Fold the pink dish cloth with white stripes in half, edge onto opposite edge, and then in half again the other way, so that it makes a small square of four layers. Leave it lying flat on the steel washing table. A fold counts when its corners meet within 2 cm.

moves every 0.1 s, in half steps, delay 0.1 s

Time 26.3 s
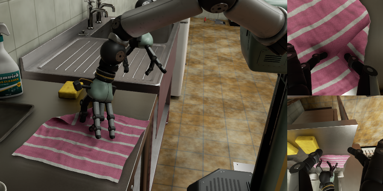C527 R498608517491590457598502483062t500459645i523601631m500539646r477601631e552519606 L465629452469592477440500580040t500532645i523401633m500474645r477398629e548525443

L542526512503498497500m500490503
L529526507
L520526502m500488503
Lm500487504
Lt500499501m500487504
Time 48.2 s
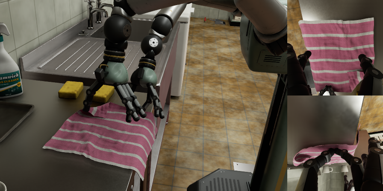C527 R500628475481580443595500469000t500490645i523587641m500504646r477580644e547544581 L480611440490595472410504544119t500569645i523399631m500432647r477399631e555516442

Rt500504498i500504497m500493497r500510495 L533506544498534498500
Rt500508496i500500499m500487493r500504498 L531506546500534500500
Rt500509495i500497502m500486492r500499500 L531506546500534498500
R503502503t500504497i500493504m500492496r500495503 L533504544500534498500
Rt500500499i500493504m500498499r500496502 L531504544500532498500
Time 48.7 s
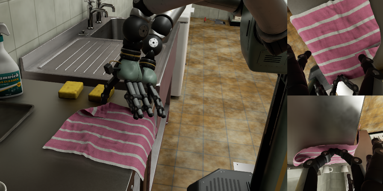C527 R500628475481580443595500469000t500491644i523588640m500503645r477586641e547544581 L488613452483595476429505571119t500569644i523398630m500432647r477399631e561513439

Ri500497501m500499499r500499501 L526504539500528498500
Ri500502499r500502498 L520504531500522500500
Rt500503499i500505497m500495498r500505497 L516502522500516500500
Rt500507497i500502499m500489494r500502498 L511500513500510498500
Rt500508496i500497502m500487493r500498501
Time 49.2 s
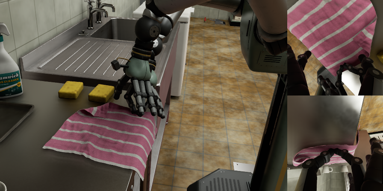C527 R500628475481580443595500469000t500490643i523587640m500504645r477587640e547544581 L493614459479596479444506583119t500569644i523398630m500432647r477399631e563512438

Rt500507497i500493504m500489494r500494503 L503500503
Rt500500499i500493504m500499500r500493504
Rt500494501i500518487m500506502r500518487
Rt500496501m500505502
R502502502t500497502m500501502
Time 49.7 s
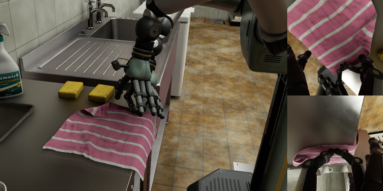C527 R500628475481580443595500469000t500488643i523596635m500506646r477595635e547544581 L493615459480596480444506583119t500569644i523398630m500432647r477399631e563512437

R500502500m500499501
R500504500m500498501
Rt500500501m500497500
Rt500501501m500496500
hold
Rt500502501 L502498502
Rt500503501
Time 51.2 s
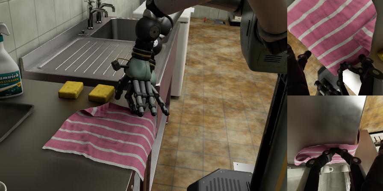C527 R499628475481580443595500468000t500493646i523602629m500506649r477603629e547544581 L493617460479596479444506583119t500569644i523398630m500432647r477399631e562513438

Rt500513494i500494505m500478489r500494505 L495544503502502502500e478528497
Rt500513494i500494505m500478489r500494505 L493542505e476528499
R506506501i500494505r500494505 L486534509500500502500
Ri500494505r500494505 L475522513
Ri500493505r500493505 L463508518
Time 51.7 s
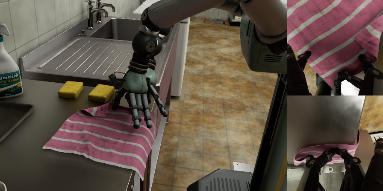C527 R499628475481580443595500469000t500493646i523595636m500505648r477595635e547544581 L489627461478595479445505583119t500569644i523398630m500432647r477399631e556518440

Rr500493504 L456500521
R506508501r500493504 L454496520e468522522
Ri500496503r500493504 L456496521e469528518
Ri500495503r500493504 L457498519
Ri500496502r500493504 L454494520
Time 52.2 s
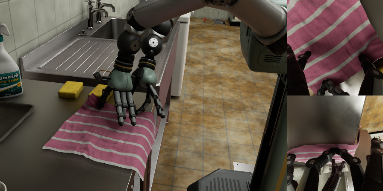C527 R499628475481580443595500468000t500493646i523587641m500505648r477585642e547544581 L476627466478595479445505583119t500569644i523398630m500432647r477399631e547522447

Ri500499500r500493503 L456492523
Ri500499500 L458488521e474520525
Ri500497502 L462482516e480522516
Ri500495502 L472474508
L480460506
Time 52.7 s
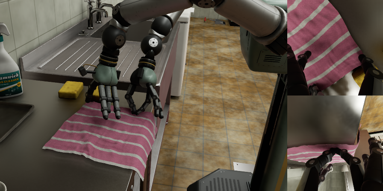C527 R499628475481580442595500469000t500493646i523583643m500505648r477578645e547544581 L465623470478595479445505583119t500569644i523398630m500432647r477399631e542524455

Ri500498501 L487454501
R506506501i500497501 L492462498
L496474499e500500500
R506508501 Le498506498
L502496500
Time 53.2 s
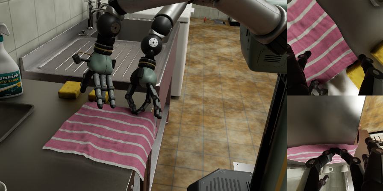C527 R499628475481580443595500469000t500493646i523578645m500505648r477578645e547544581 L462615470478595480445505583119t500569644i523398630m500432647r477399631e542522456

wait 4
L502500502
hold
hold
L502498500
hold
L502498498t500498501m500501500r500498498
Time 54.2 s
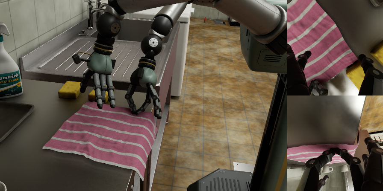C527 R499628475481579442595500469000t500493646i523577645m500505648r477578645e547544581 L462615470478595479445505583119t500569644i523398630m500432647r477399631e542522456

R505504503t500504497i500505498m500488493r500505498 L503496486502496502500t500495501m500504500
R507500506t500484500i500513493m500513499r500512494 L505494470502488502500t500491501m500507500
R508494510t500470500i500521487m500533499r500518490 L509492451502478502500t500489500m500509500r500498498
R505486513t500465499m500536499r500514491 L511490435502472502500t500491500m500510500
R505482513t500471499i500512491r500513491 L512490429502470502500t500493500m500511500
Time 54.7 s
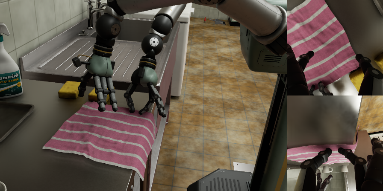C527 R500627476481580443595500469039t500471646i523595635m500529648r477593637e547543583 L463614460479595478433503574099t500559645i523398630m500442647r477400631e545522451

R505480513t500484499i500507494r500509493 L512490427502470502500t500495500m500511500
R503480515t500493499 L512492427502470502500t500495500m500511500e508516475
R498482516t500498500m500502500 L513494423503470503500t500494500m500504500
R487482520502500500500r500501499 L512500421503470503500t500492500m500504500
R476482523 L513502417502470502500t500491500m500504500
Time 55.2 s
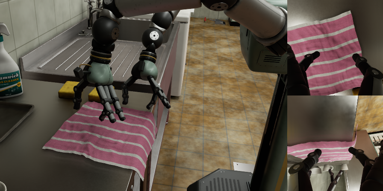C527 R499622480481580443595500469067t500456645i523602629m500542647r477602630e547539587 L466613438484595475415499552080t500552646i523398630m500454647r477400631e549525443

R472486526502502500500 L514504421502472502500t500501500m500501500
R472488526 L512504429502476502500t500499500i500501500m500508500r500499499
R479488520r500502498 L510502445500482502500t500501500i500499499m500502500r500498498
R487490513 L508500463500486500500t500497499
R494494507 L506498483t500495499r500497497
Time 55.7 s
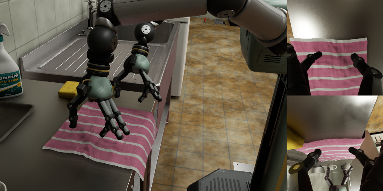C527 R492619485481581444595500468068t500456645i523602629m500542647r477601630e546539589 L469615421488596473406498533072t500549645i523400632m500459647r477401632e550527439

L503498497
Lt500499500m500503500
Lt500498500m500499500r500497498
Li500497498
R503498503 Lr500497497
Li500499499
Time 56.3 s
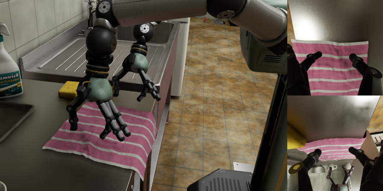C527 R492619485481581444595501468068t500456645i523602629m500542647r477601631e546539589 L469615420489596473406498533069t500545645i523398630m500458647r477399631e550528439

Li500499499
L505496503
hold
L504498501
hold
R500502500 L504506499498498500500
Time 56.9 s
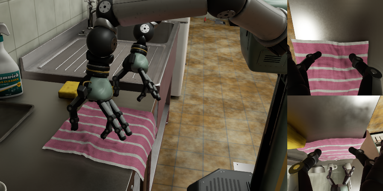C527 R492619486481581444595501468068t500456645i523602629m500542647r477601631e546539589 L469615420488596473406498533069t500544645i523397629m500458647r477398629e550528439

R497512493502500500500 L508522492498498498500
R495522487 L512540484497498495500
R490532481502498500500 L511554478497496495500
R491536477 L507556479499496496500
R492532480 L503544486
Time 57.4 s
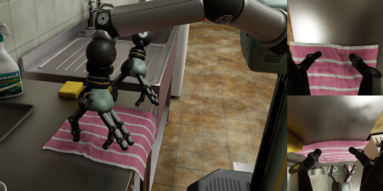C527 R490624483481581445595501468068t500456645i523602629m500542647r477601631e546543584 L471623417492595471405501531069t500544645i523397629m500458647r477398629e548531439

R495524485 L502530492
R500516492 L503520497
L503516497m500501500
R500512498500500498500 L502514498
Rt500501500
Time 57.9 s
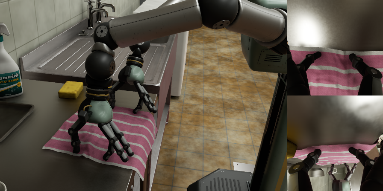C527 R489628479481581445595501469068t500456645i523602629m500542646r477601631e547548578 L471629414493595471405502530069t500544645i523397629m500458646r477398629e546535440

R502514498 Lm500501501
Rm500500501 Lt500499501
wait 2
Rt500503500m500497501r500502498 Lt500497500m500504501
Rt500505500m500495500 L504512499t500495500m500506501
hold
Rr500502498
R504512499t500505500 Lt500495500
hold
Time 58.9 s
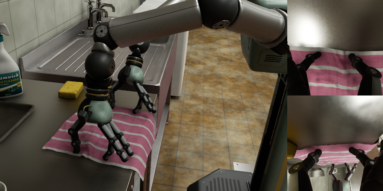C527 R488628479481581444595501468066t500457645i523602629m500542646r477600631e547548578 L471629415493595471405502530068t500543645i523397629m500458646r477398629e546535440

Rm500500501 L504510499t500498500m500504500
R504512499t500505500 Lt500493499i500504503m500511499r500503503
Lt500489499i500506505m500517498r500506505
Rt500505500 L504512499t500487499i500506505m500518498
Rt500505500 Lt500486499i500506505m500515498r500506505
Lt500485498i500506505m500511498r500506505
Rt500505500 Lt500485498i500507505m500509498r500507505
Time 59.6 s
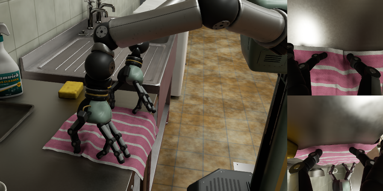C527 R488628479481581444595501468066t500459645i523602629m500543646r477600631e547548579 L470629415491595471405500530042t500536644i523404635m500477644r477404635e547535439

Lt500486498i500507504m500508499r500507505
R500500500500500500500t500505500 L500500500500500500500t500488499i500507504m500507499
Lt500489499i500507504m500506499r500506504
R502500500t500505500 Lt500491499i500507504m500506499r500505503
Rt500505500 Lt500492499i500507504m500506499r500505503
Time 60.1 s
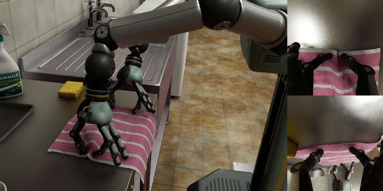C527 R487628479481581444595501469063t500462645i523602629m500543647r477600631e547548579 L470629414491596472405500530017t500521642i523414641m500487642r477408638e547535439

R505500503 L505498503t500493499i500506503m500505499
Rt500505500 Lm500505500r500506504
Rt500505500 Lt500495500m500505500r500506504
Rt500505500m500501500 Lt500496500
Rt500505500 L502500502t500495500i500501500m500505499r500504502
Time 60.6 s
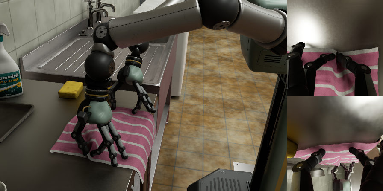C527 R488628479481581444595501468057t500467645i523602629m500542647r477600631e547548579 L470629414492596472405501530001t500512642i523421645m500494642r477411640e547534439

Rt500505500 Lt500494499m500506498r500503502
Rt500505500
Rt500505500 Lt500494498m500507497r500505503
Rt500495500m500493500r500503497 Lm500508497r500503502
Rt500488500 L495500503t500494498
Rt500486500 L486498507r500503502
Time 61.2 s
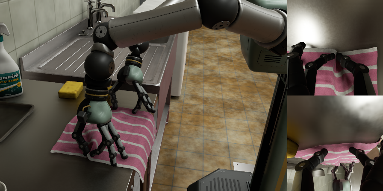C527 R488628479481581444595501468052t500472645i523602629m500542647r477600631e547548579 L470629415492596472405501530000t500511643i523422645m500493643r477411640e546534439

Rt500487499m500496500 L479498510r500503502
Rt500491499 L477498511r500502501
Rm500498500r500502498 L479496512m500509497
Rt500506500i500499501m500493499 L484496509t500493498
Rt500512499i500497503m500487498r500499501 L490498506t500494498m500507497r500504502
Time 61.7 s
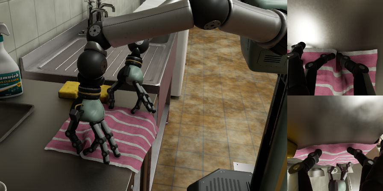C527 R488628479481581444595500469063t500457644i523602629m500537647r477600631e547548579 L465629416492596472405501530000t500511643i523422645m500493643r477411640e542536445

Rt500516499i500495504m500483497r500496503 Lt500497499m500503499r500504503
Rt500502501i500501499m500504501r500501499 Lt500497500i500498499m500502500r500504502
Rt500497501r500504496 Lt500496499m500504499r500503502
Rt500494501 Lt500495498i500499500m500506498r500499499
Rt500494501 Lt500494498m500508497
